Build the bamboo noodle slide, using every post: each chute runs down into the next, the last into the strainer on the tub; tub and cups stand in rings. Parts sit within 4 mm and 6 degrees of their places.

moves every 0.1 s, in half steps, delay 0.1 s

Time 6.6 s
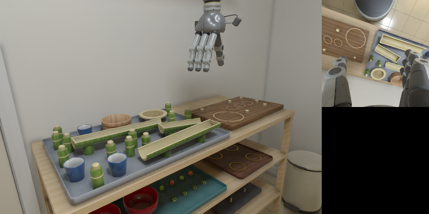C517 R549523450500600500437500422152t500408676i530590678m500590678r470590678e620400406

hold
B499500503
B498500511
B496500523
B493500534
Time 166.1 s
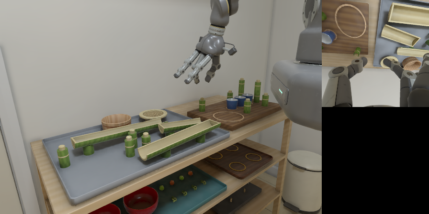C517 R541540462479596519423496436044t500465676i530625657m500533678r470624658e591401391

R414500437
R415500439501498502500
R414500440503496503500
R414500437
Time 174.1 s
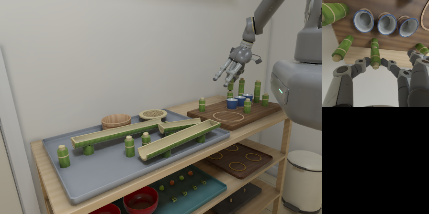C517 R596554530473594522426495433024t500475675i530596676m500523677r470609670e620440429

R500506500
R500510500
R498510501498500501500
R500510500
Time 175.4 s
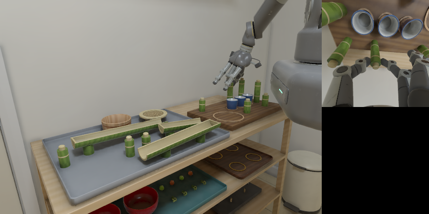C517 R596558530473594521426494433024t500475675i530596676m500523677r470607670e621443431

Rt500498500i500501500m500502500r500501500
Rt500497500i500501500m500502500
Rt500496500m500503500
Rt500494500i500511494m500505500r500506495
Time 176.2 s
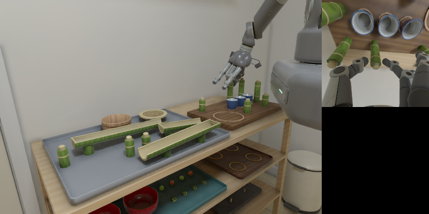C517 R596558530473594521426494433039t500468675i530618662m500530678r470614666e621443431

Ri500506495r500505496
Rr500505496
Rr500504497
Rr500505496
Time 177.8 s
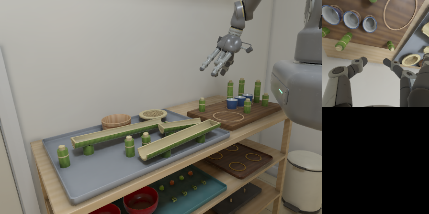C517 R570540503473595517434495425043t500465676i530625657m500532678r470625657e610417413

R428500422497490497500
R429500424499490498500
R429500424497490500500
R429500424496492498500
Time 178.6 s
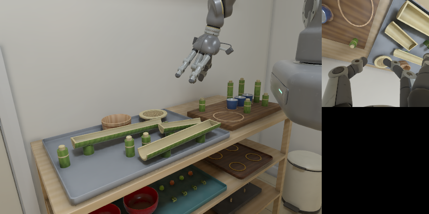C517 R538540468474596511445494416043t500465676i530625657m500532678r470625657e595405400

R429500424497490497500
R428500422499490498500
R429500424499490498500
R429500424499490498500
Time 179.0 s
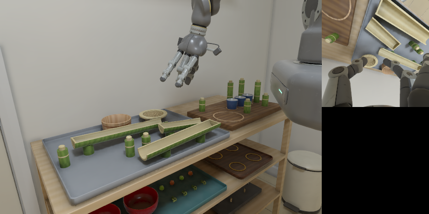C517 R522540451475596508451495413043t500465676i530625657m500532678r470625657e586402394

R427500425499490498500
R427498425499490498500
R428500422497490497500
R429500424499490498500
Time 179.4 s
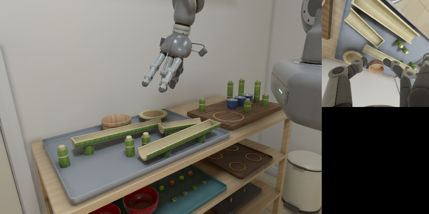C517 R506540434476597505458495409043t500465676i530625657m500532678r470625657e578401390

R427500425499492498500
R429498424499490498500
R428500422499490498500
R429506424499492498500
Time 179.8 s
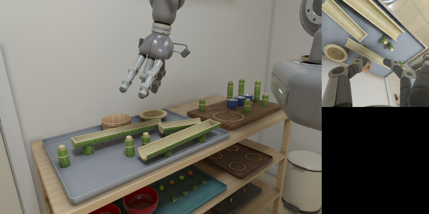C517 R490540417478597503464495407043t500465676i530625657m500532678r470625657e568401387

R430514428499492498500
R443536441497492500500
R462560459497494500500
R479574479
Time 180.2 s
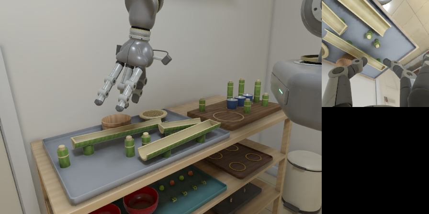C517 R477548404479598501469494405043t500465676i530625657m500532678r470625657e556406388

R492580491
R500574497
R503560500
R503536500
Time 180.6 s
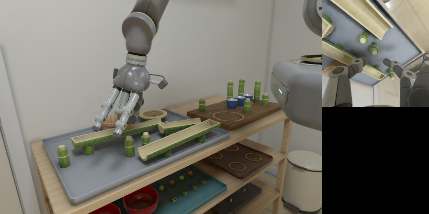C517 R476564402479598501469494405043t500465676i530625657m500532678r470625657e545414393

R501512502
hold
hold
hold
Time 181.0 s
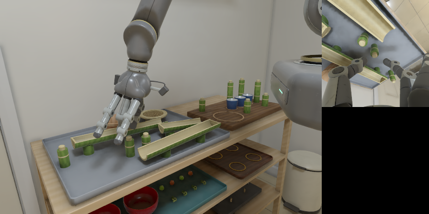C517 R476565403478598501470494405043t500465676i530625657m500532678r470625657e544414393

hold
R500524500
R500548500
R499554498
R499546498
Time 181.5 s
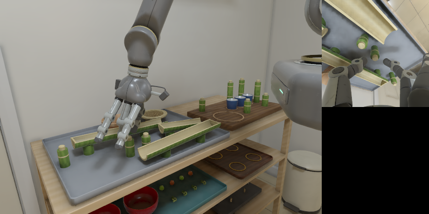C517 R476572403479598501470494405043t500465676i530625657m500532678r470625657e538419395

R502526499
hold
hold
Rt500504500m500496500
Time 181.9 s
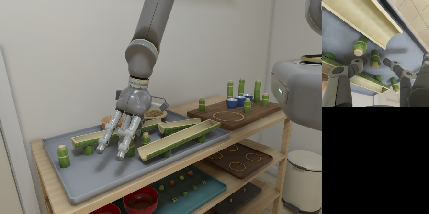C517 R476577402479598501469494405043t500465676i530625657m500532678r470625657e536421395

Rt500511500m500488500
Rt500511500
Rt500503500i500499501m500496499r500499501
Rm500499500r500499500
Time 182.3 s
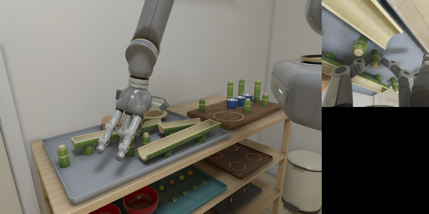C517 R476577402478598501470494405027t500473676i530625657m500524678r470625657e536421395

Rt500504499i500498502m500492498r500498502
Rt500509497i500493506m500486495r500493506
Rt500512496i500493506m500483494
Ri500492506r500492506
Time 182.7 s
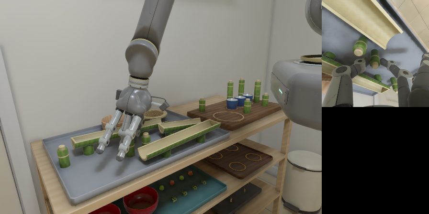C517 R476577402478598501470494405024t500473675i530620661m500522677r470620661e536421395

Ri500492506r500492506
Rt500511497i500492506r500492506
Ri500492505r500492505
Ri500492505r500492505
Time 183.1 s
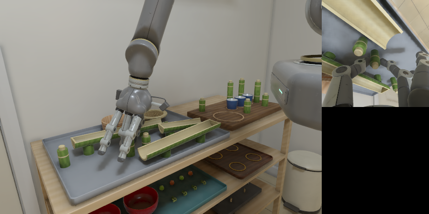C517 R476577402478598501470494405024t500474675i530611668m500522677r470611668e536421395

R500496500i500493504r500493504
R500470500i500492504r500492504
R501440502
R507414508i500494503r500495503
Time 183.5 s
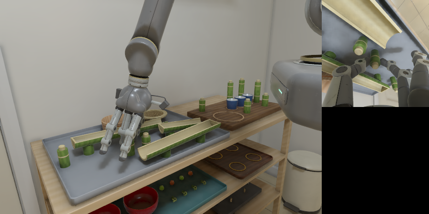C517 R476572402478598501470494405024t500474675i530601673m500522677r470601673e541417394

R516404518i500494502r500495502
R530412538500502500500
R544426554500504500500
R556452571499504498500
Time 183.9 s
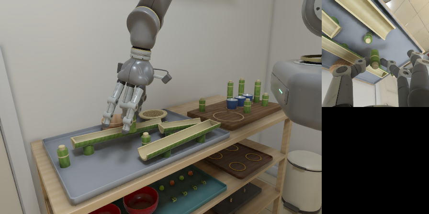C517 R480555407478598502469495405024t500474675i530594676m500522677r470595676e554409392

R564476580499504498500
R568492584499506498500
R569498586500506500500
R568500584500506500500
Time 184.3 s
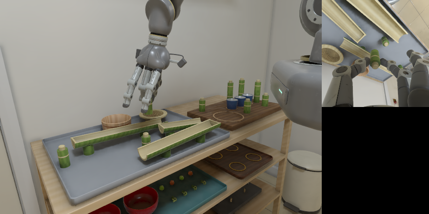C517 R495548426479598502465495406024t500474675i530594676m500522677r470595676e571406397

R568500584500506500500
R568500584500506500500
R568500584502506499500e534508521
R568500584502506499500e531510521
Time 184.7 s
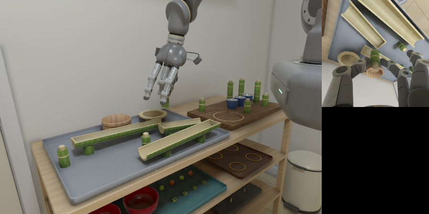C517 R508547443478598503462494408024t500474675i530594676m500522677r470595676e579407402

R568500584502506499500
R570500584500506500500
R568500584500506500500
R566500583
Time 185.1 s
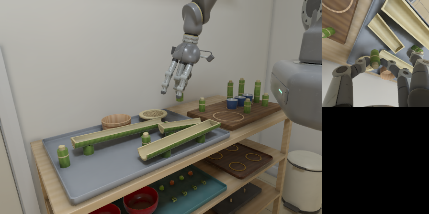C517 R526547464478598504457494410024t500474675i530594676m500522677r470595676e589412409

R568500584502506499500
R568502584502506499500
R566504583502506499500
R560508575500506500500
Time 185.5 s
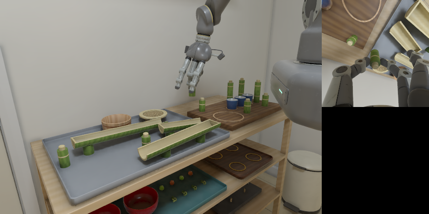C517 R540548482479598505454495411024t500474675i530594676m500522677r470595676e596417416

R553512565500504500500
R539522548502504499500
R523528530
R509520513
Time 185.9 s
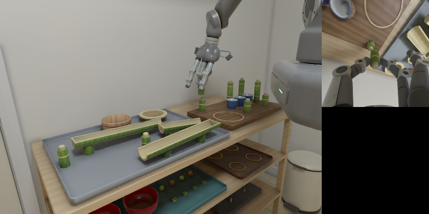C517 R551552495480598505451494413024t500474675i530594676m500522677r470595676e600424422

hold
hold
hold
R500500500
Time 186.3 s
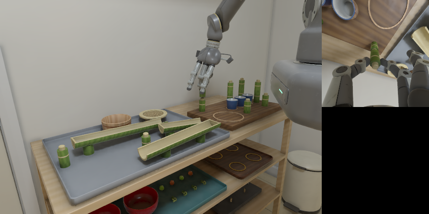C517 R552553496480598506451495413024t500474675i530594676m500522677r470595676e600424423

R500504500
R500508500
R499510498
R500510500
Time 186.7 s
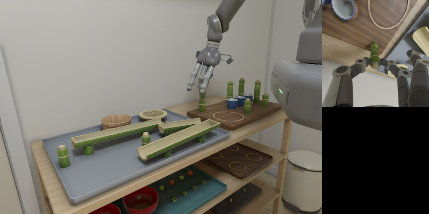C517 R552555497480598506451495413024t500474675i530594676m500522677r470595676e600425423

R500510500
R500512500
R500512500
R500510500
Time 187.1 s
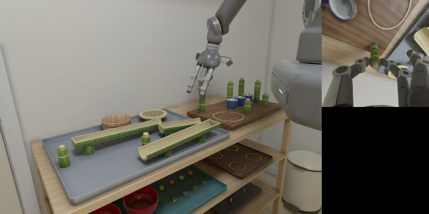C517 R552557497480598506451495413024t500474675i530594676m500522677r470595676e600427425

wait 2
Rt500508497m500488496
Rt500503499m500496499
Rt500499500m500501500
Rt500498500m500502500
R500502500t500497500m500503500
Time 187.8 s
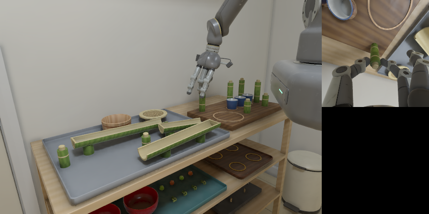C517 R552558497480598506451495413027t500473675i530594676m500524678r470595676e600427425

Rt500496500m500504500
Rt500494500i500513493m500506500r500514493
Rt500496500i500522488r500517491
Rr500516490
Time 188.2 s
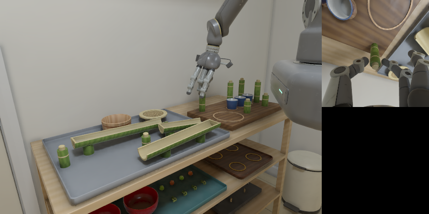C517 R552558497480598506451495413038t500468676i530606670m500529678r470606671e600427425

Ri500513492r500516489
Ri500510492r500513490
Ri500508493r500509493
Ri500506495m500501500r500503497
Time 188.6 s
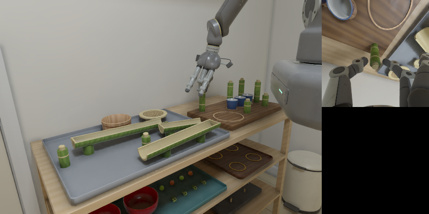C517 R552558497480598506451495413040t500467676i530621660m500530678r470621660e600427425

Rr500504496
hold
R499494498r500504496
R499470498
R496442495t500498500m500501500
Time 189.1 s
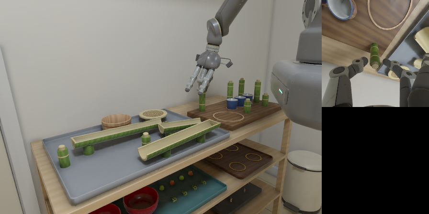C517 R551557496480598506451495413040t500467676i530625657m500531678r470621660e600427425

R486422481
R472420458500502500500
R455446436
R442476421500502500500
